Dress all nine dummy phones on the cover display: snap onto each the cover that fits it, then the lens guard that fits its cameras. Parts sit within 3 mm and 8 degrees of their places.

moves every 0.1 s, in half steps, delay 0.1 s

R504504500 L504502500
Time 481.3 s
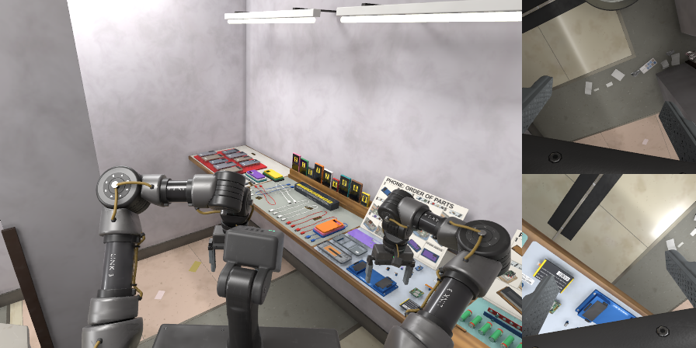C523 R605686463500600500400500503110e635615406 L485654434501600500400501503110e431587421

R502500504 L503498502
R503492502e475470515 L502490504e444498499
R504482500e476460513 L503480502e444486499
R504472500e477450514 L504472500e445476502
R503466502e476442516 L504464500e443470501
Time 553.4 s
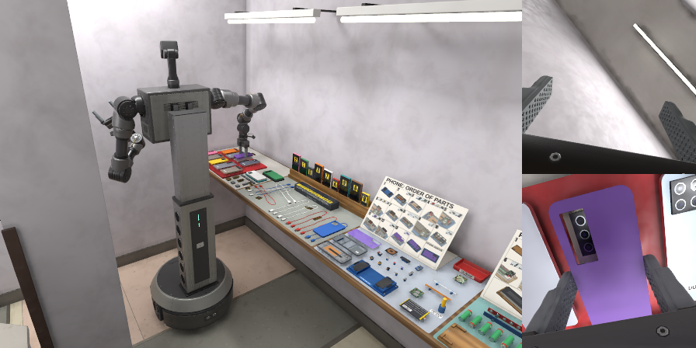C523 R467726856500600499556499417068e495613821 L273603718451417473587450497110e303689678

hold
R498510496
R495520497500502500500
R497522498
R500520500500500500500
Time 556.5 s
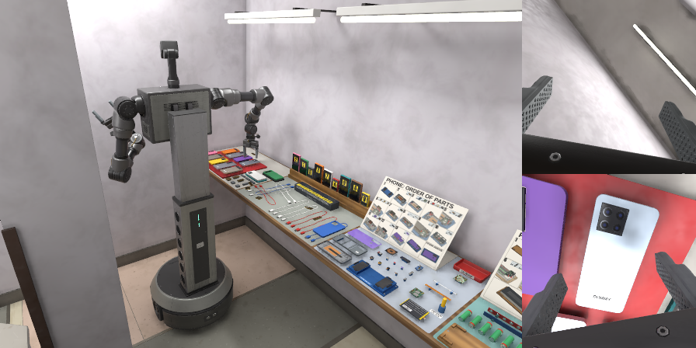C523 R484721835501600500591499458091e507600810 L273603718451417473587450497110e303689678

R574502411499432502500e523464465
R575500410499430502500
R577498414502432501500
R574500416500436500500
R563498426500442500500
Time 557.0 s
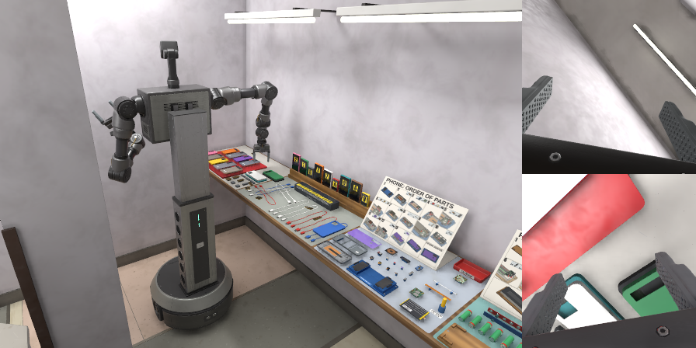C523 R505722812500600500598500522091e512590802 L273603718451417473587450497110e303689678

R548498443500454500500
R534500462500468500500
R516502481500484500500
R504500493
R500500500
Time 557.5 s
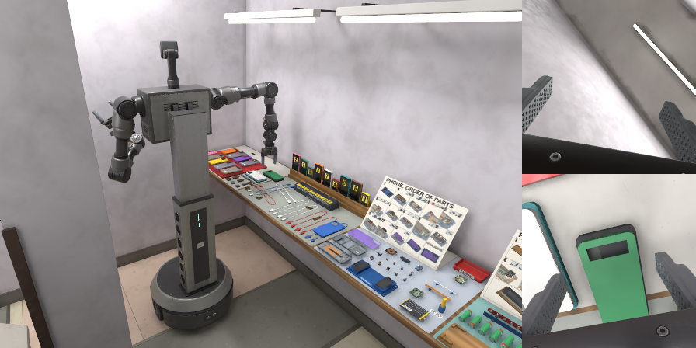C523 R517722799500600500583500555091e512589801 L273603718451417473587450497110e303689678

hold
R501502498
R510506483
R520514467
R524528461
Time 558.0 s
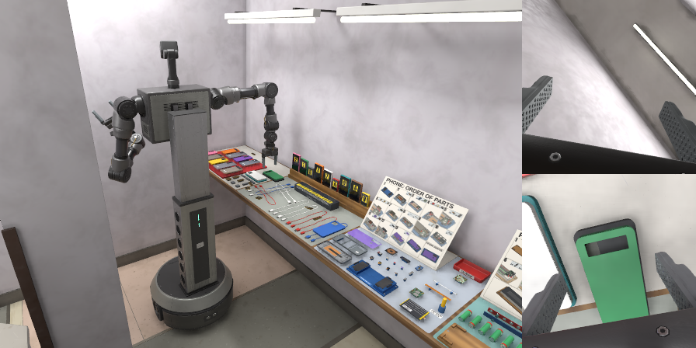C523 R519723796500600500583500555091e512590801 L273603718451417473587450497110e303689678

R524542461
R515548474
R507546488
R502536497
R501524498
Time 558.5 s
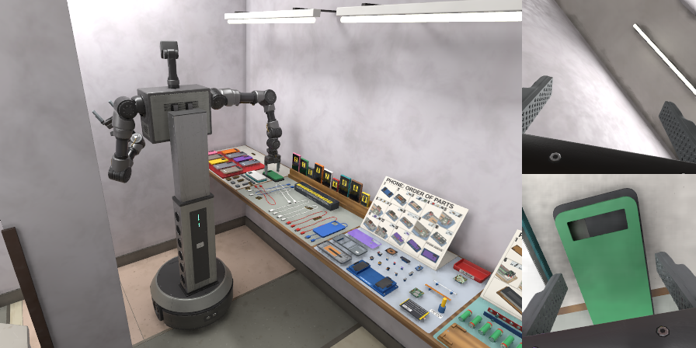C523 R523734790500600500583500555091e510603805 L273603718451417473587450497110e303689678

R499512497
hold
hold
hold
R499500502500500500460
R499500502500500500460
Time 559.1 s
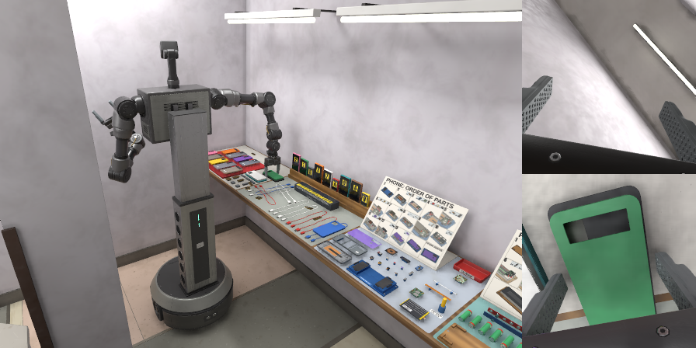C523 R523736789500600500583500555091e509607806 L273603718451417473587450497110e303689678

R500500500500500500460
R500498500500500500460
R500494500500500500490
R500474500500500500490
R493452500500504500490
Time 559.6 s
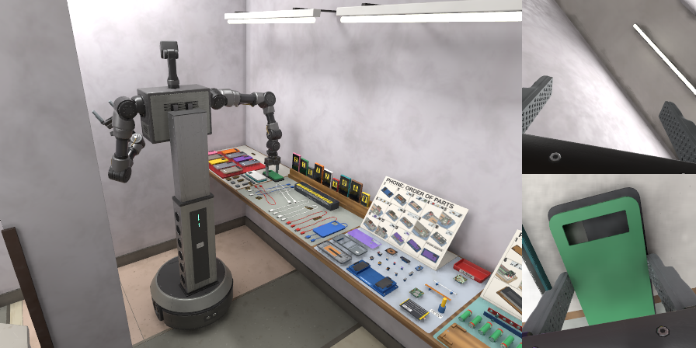C523 R523736790500600500583500555074e509606806 L273603718451417473587450497110e303689678

R467438504500526500500
R437440509500548500500e507428488 Le499500502
R410458514500560500500
R396478517499566502500
R393492520499566502500
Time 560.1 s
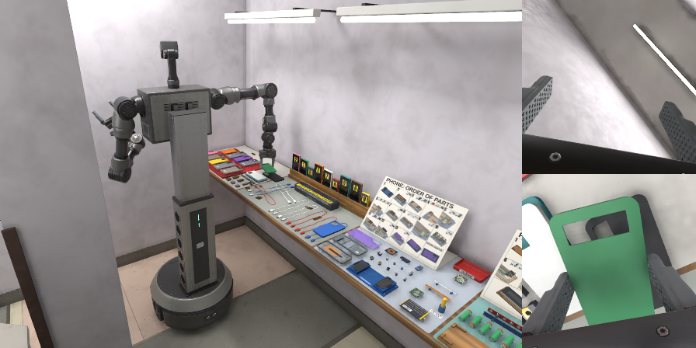C523 R511722791501600500596499528074e511590803 L273603718451417473587450497110e303689678

R396498517500564500500
R402502516500560500500
R403502514500558500500
R408502513500556500500
R413502513499552502500
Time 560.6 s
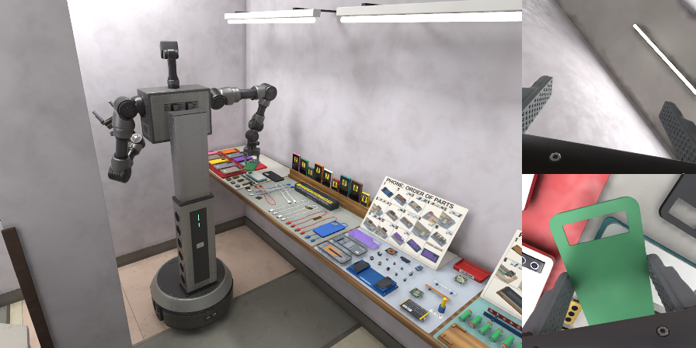C523 R483722795500600500595500470074e510594805 L273603718451417473587450497110e303689678

R417502513499550502500
R420504513500548500500
R423508512500548500500
R428512511498544499500
R444516508498536499500
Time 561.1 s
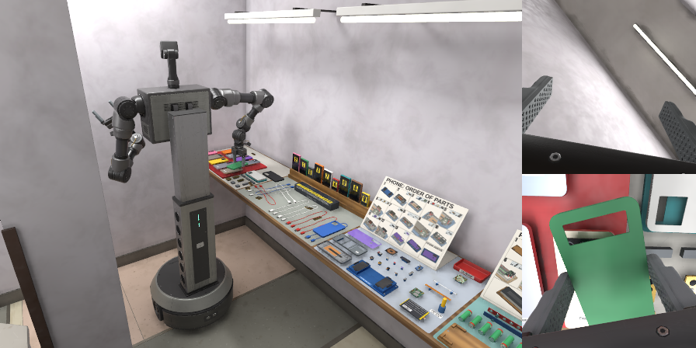C523 R461723799500600500572500431074e505606811 L273603718451417473587450497110e303689678

R461516507500526500500
R482512503500514500500
R496504500
hold
hold
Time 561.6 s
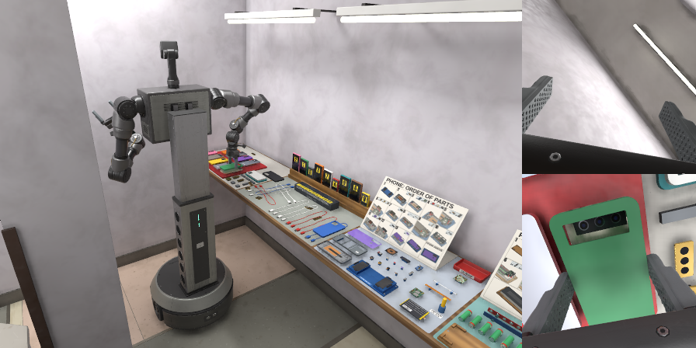C523 R452726800500600499557499418074e500615815 L273603718451417473587450497110e303689678

R501510498500502500500
R503520499
R503522499
R502520501
R500518500
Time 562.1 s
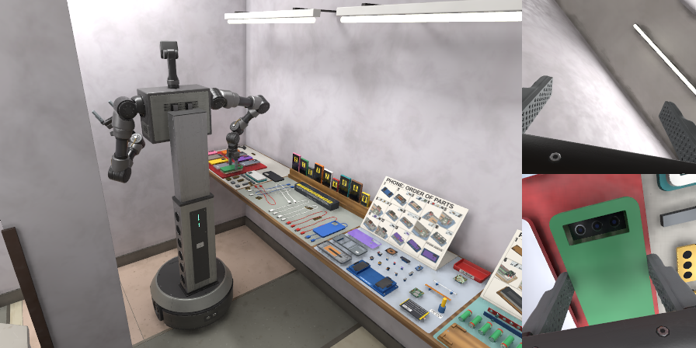C523 R452729800500600499556499417074e500616815 L273603718451417473587450497110e303689678

R500518500
R500516500
R500516500
hold
hold
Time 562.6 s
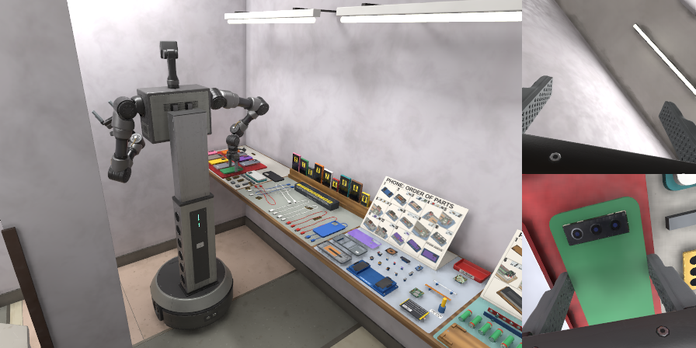C523 R452733800500600500556500417074e499619815 L273603718451417473587450497110e303689678

R501506498
R501500498500500500514
R501500498500500500507
hold
hold
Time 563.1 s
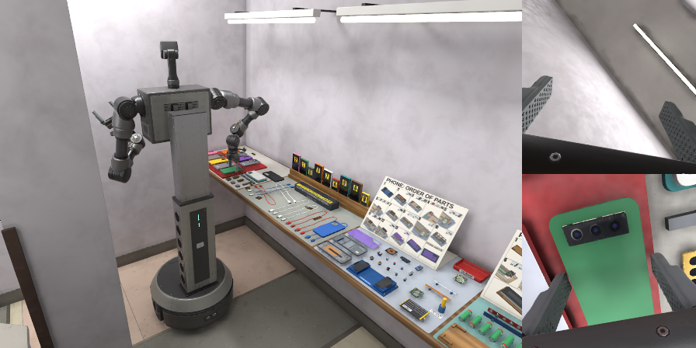C523 R452733800500600500556500417088e499619815 L273603718451417473587450498110e303689678

hold
hold
hold
hold
hold
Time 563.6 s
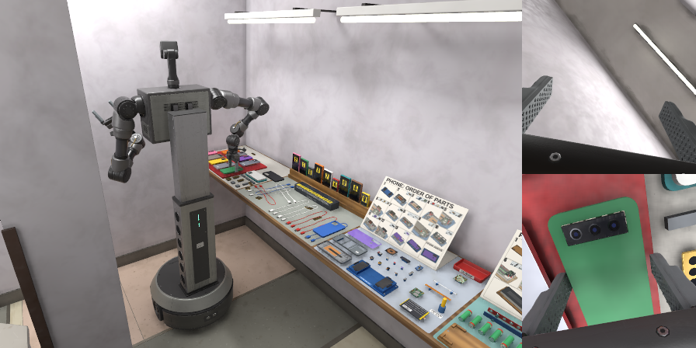C523 R452733800500600500556500417081e499619815 L273603718451417473587450497110e303689678

hold
R500474500
R504450498
R522438483
R543438463500500500516
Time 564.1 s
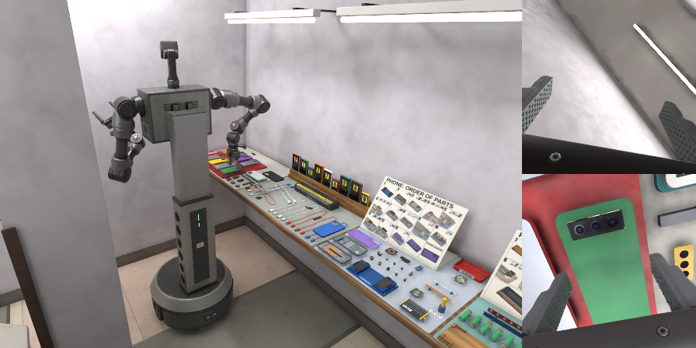C523 R453726800500600500556500417081e500615815 L273603718451417473587450497110e303689678

R561454448
R571474440
R575490438
R576498439
R579500438
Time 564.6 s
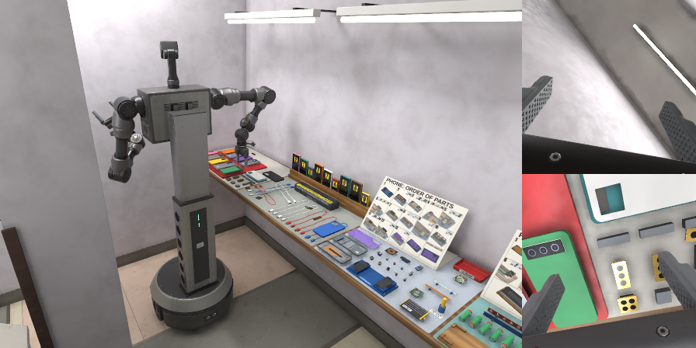C523 R470717785500600500556500417097e509598807 L273603718451417473587450497110e303689678

R581498434e511486486
R583498431
R586500430
R595500424
R595500424
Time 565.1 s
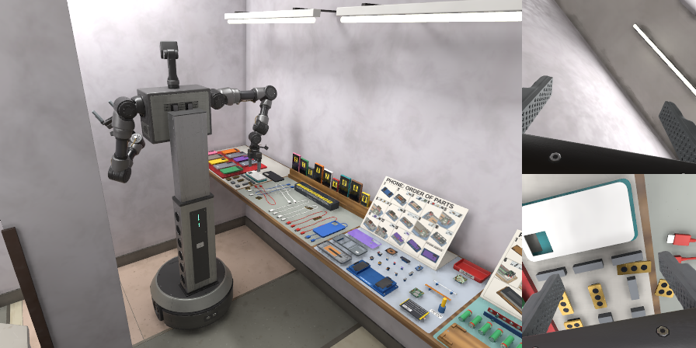C523 R493717767500600499556499417097e511597804 L273603718451417473587450497110e303689678

R595500424500502500500e505558484
R595500424e510560471
R600498418e517558456
R586498426e515558451
R561500448e511540462
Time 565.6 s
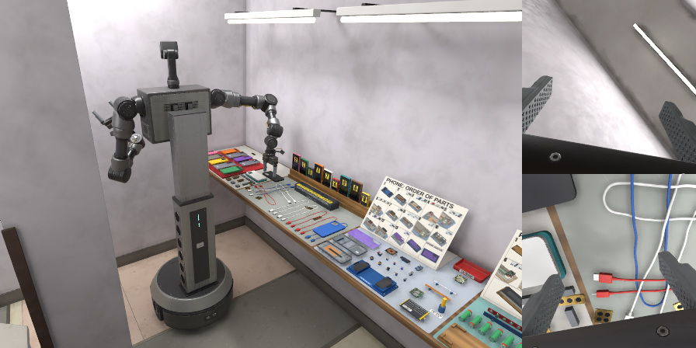C523 R519717747500600499556500417097e513611798 L273603718451417473587450497110e303689678

R539502465
R522500483
hold
hold
hold
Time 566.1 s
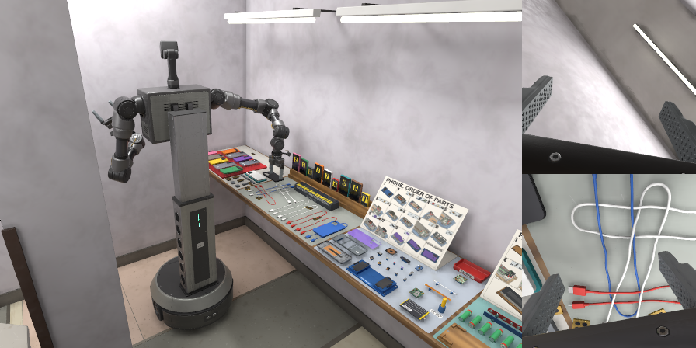C523 R526717740500600499555500417097e514617792 L273603718451417473587450497110e303689678

hold
B496500500
B489500500
B481500500
B473500500
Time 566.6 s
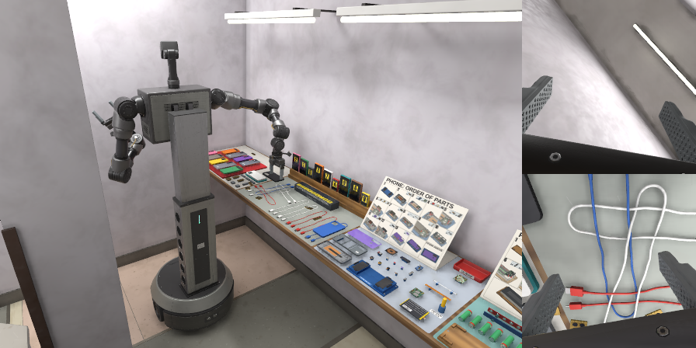C523 R527717739500600499556499417097e516617791 L274603717451417473586450498110e304689676

B466500499
B459500499
B452500499
B447500500
B442500500
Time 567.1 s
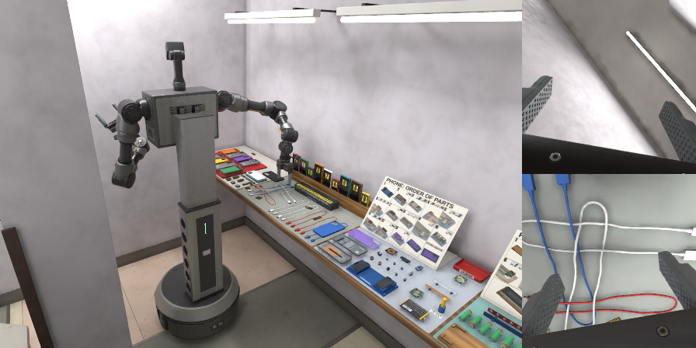C523 R540717721500600499555499417097e527617775 L287603699451417473587450497110e315689660

B436500500
B432500499
B432500499
B430500499
B429500499
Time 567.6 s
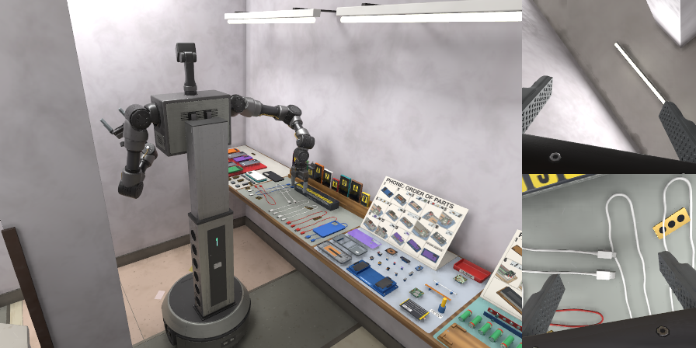C523 R561717691500600499555500417097e547617746 L308603669451417473587450497110e335689632

B429500500
B429500500
B429500500
B434500499
B438500500
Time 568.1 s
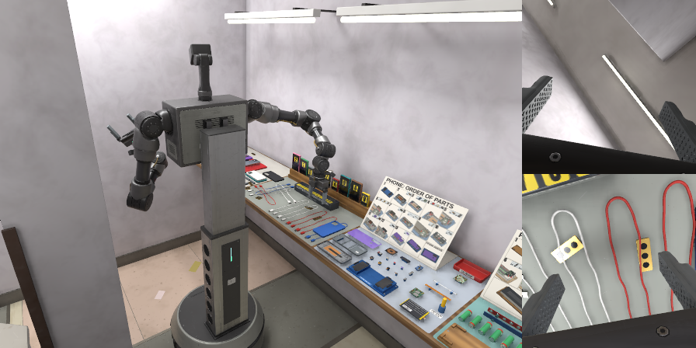C523 R583717659500600500555500417097e569617715 L330603637451417473587450497110e357689602

B443500500
B446500500
B452500499
B458500499
B466500500
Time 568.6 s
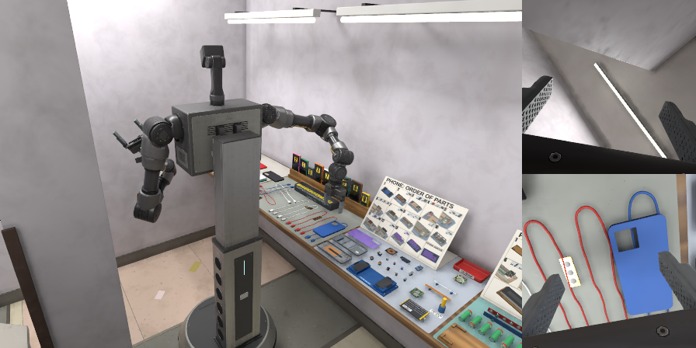C523 R600717635500600500555500417097e586617690 L347603613451417473587450497110e375689576

B472500497
B481500497
B489500501
hold
hold
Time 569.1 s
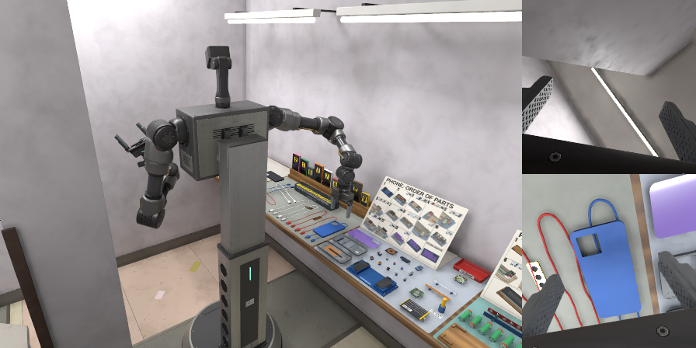C523 R605716624500600500555500416097e594618678 L351603603451417473586450496110e382689565

hold
hold
hold
hold
hold
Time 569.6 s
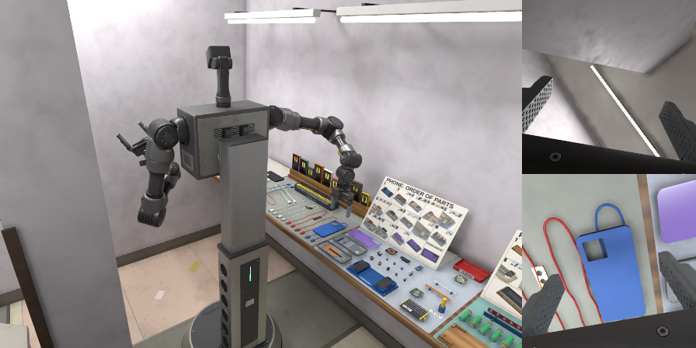C523 R606717627500600499555500417097e594617679 L353603606451417473587450497110e382689566

hold
hold
hold
R486516492
R470532487
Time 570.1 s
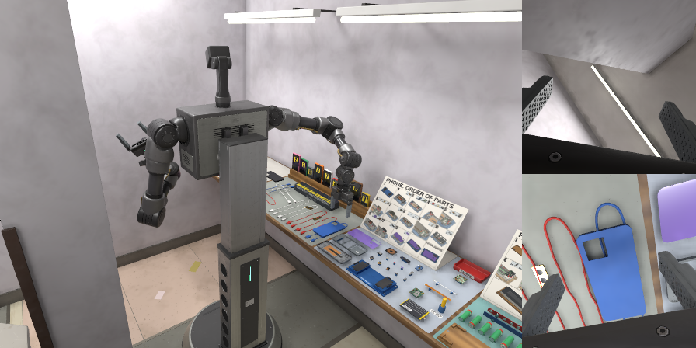C523 R606718627500600499555499417097e594617679 L353603606451417473587450497110e382689566

R468554488
R479566492
R488568497
R497556498
R498540499
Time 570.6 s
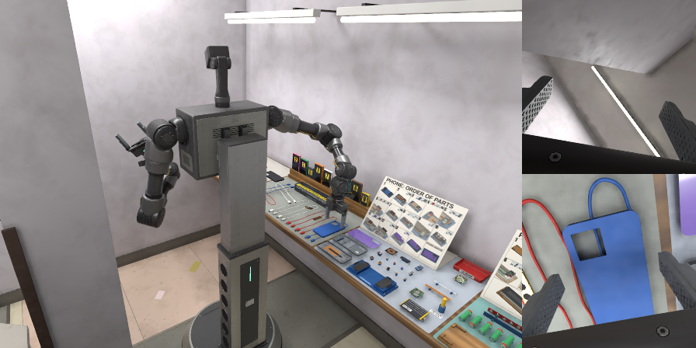C523 R600733625500600499555500417097e593627675 L352603606451417473587450497110e382689566

R498528499
R500514500
hold
R500500500
hold
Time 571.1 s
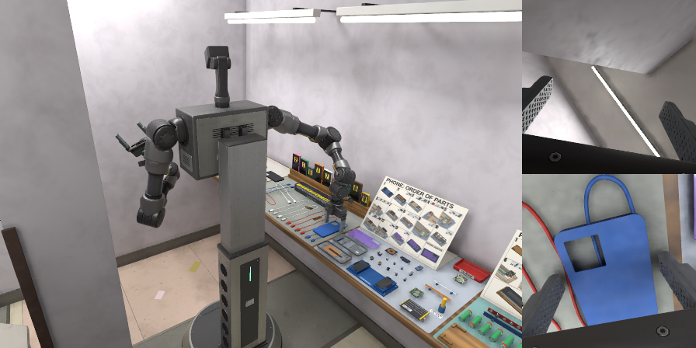C523 R600738625500600499555499417097e592631673 L352603606451417473587450497110e382689566

R498500499500498500460
R498500499500498500460
R500500500500500500460
R502500501500502500460
R500500500500500500460
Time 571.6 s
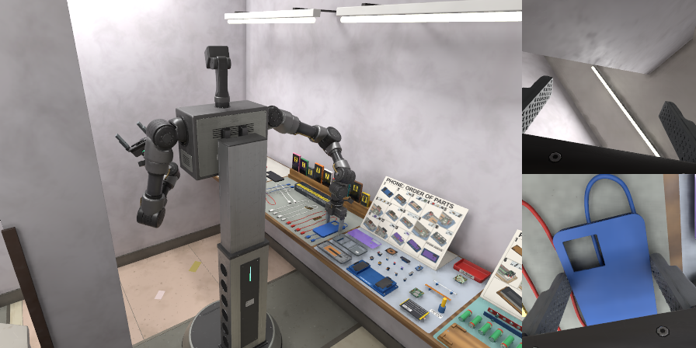C523 R600738625500600499556499417080e592631673 L352603606451417473587450497110e382689566

R500500500500500500490
R500496500500500500490
R501476498500500500490
R501452498
R501428498
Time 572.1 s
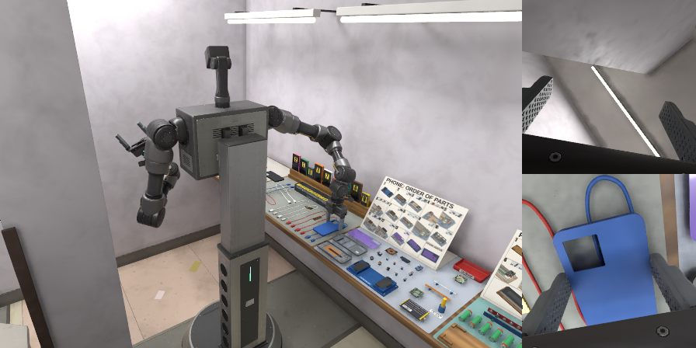C523 R600735625500600499555499417080e592630674 L352603606451417473587450497110e382689566

R501414498
R498426499
R499450502
R500474500
hold
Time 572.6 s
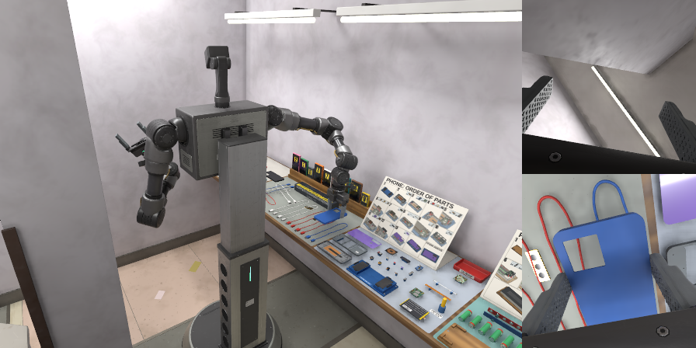C523 R600717625500600499556499417080e594619678 L352603606451417473587450497110e382689566

hold
hold
hold
B504500500
B511500500
B519500500
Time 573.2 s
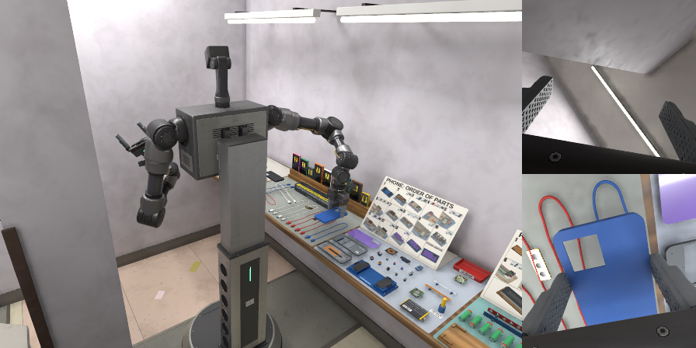C523 R600717625500600500556500417080e594618678 L352603606451417473587450497110e382689566

B527500501
B534500501
R493498500 B543500495
B549500497
B553500502
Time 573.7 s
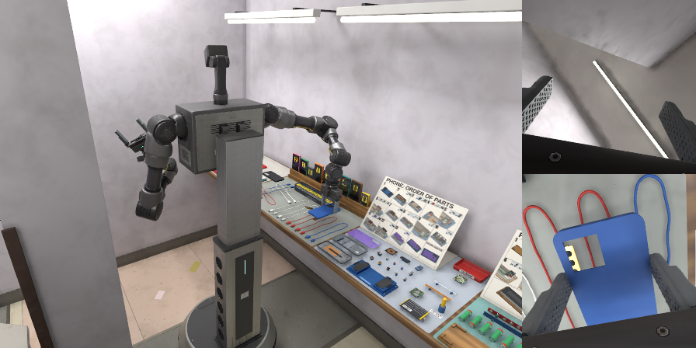C523 R592718638499600499555500417080e585618691 L346602620452416474587451497110e372689578

B557500502
B563500503
B566500503
B569500502
B570500502
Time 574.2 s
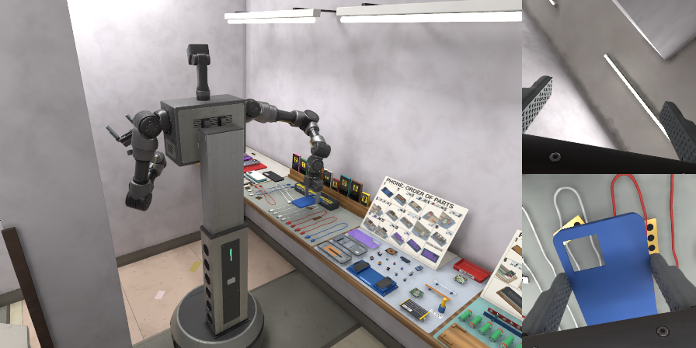C523 R572717664500600500556500417080e566618718 L325603645451417473587450497110e354689605

B573501502
B573500501
B571500500
B569500500
B566500501
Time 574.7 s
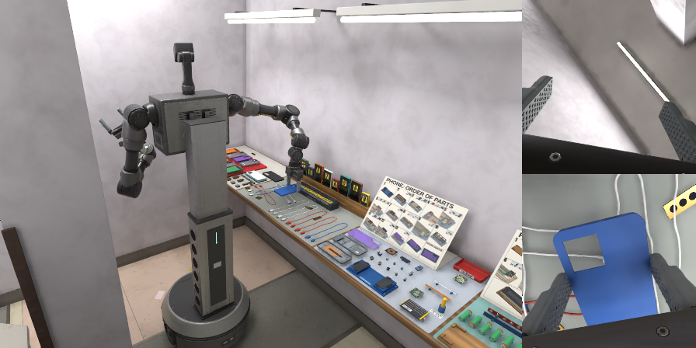C523 R548716698501600499556499417080e544618750 L300604678451417474586449498110e332689636

B563500500
B560500501
B556500501
B548500501
B542500500
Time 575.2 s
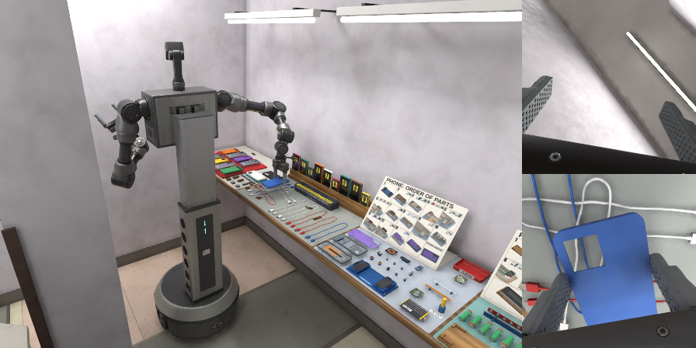C523 R530717724500600499556499417080e524618777 L282604703451417473586450498110e313689663

B534500500
B527500500
B520500501
B512500501
hold
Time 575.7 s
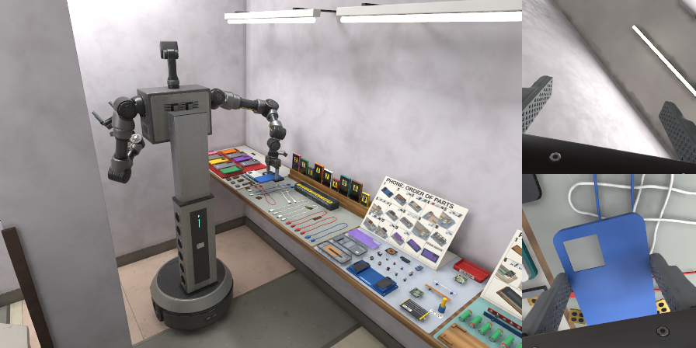C523 R520717738500600499556499417080e514618792 L272603717451417473587450498110e303689677

hold
hold
hold
hold
hold
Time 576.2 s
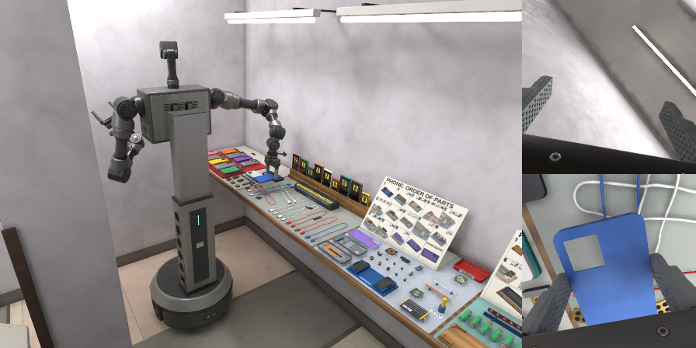C523 R519717739500600500557500418080e513618793 L272603717452417473587450498110e302689678

hold
hold
R501500503
R495500525
R487500553
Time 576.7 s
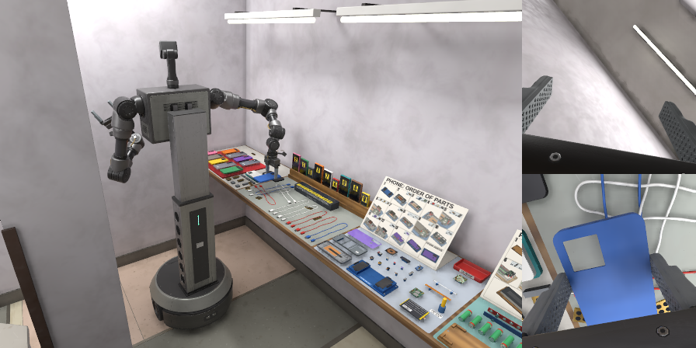C523 R519717740500600499557500418080e513618793 L272603717452417473587450498110e302689678

R474498578
R461498596
R454498608
R451498613
R450498615
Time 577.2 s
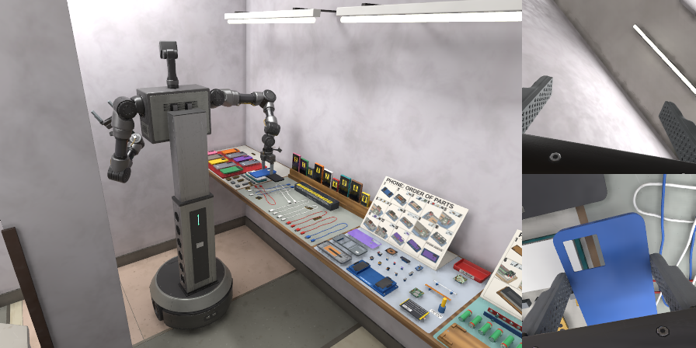C523 R511717761500600500557500418080e509603804 L272603718451417473587450498110e302689678

R450498615
R448498614
R450500615
R451500613
R451500613
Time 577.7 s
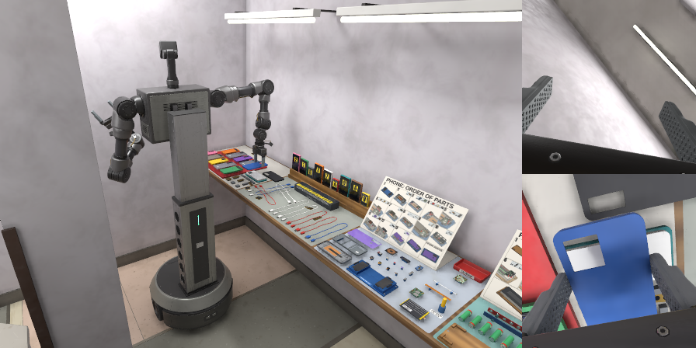C523 R498717791500600500557500418080e505586810 L272603718451417473587450498110e302689678

R451500613
R450498615500498500500
R450500615
R452500616
R453500614
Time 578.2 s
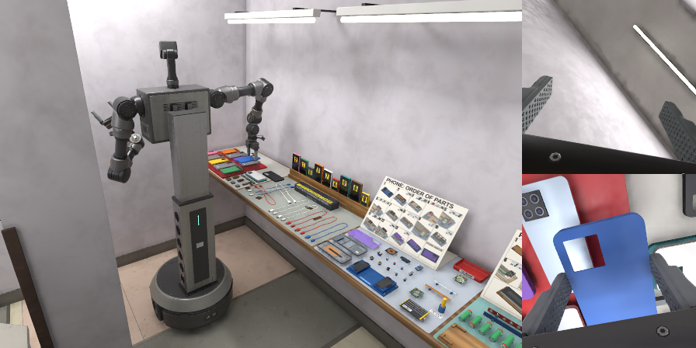C523 R484717822499600500557500418080e504588811 L272603718451417473587450498110e302689678

R450500615
R448500614
R448500614
R450502615
R452502611e433588546
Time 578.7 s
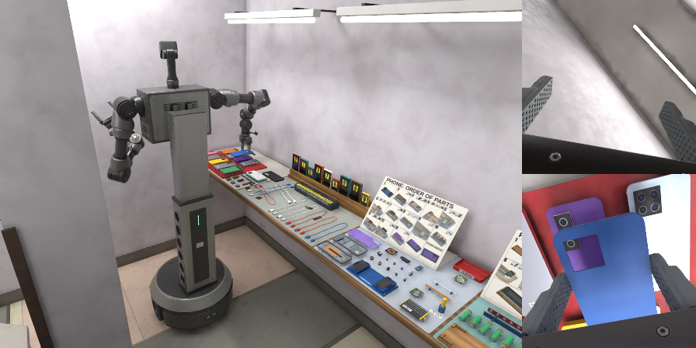C523 R470717853499600499557500418080e500609815 L272603717451417473587450498110e302689678

R453502605
R457500595
R467502571
R480502549
R492502525
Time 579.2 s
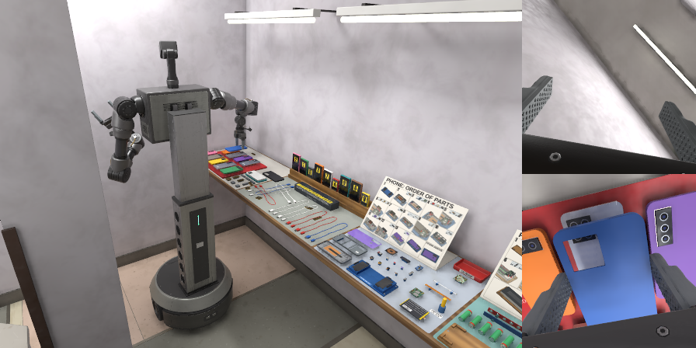C523 R458717879499600499557500418080e481626828 L272603718451417473587450498110e302689678

hold
hold
hold
R508520495
R511540493500502500500
